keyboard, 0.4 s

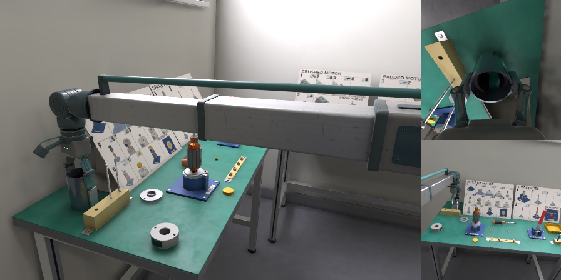R -364 418 766, 0 100 0, -84 0 55, 69. Base. Camera 500, 1 35 94, 100 -2 0

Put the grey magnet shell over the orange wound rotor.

> r36 x9
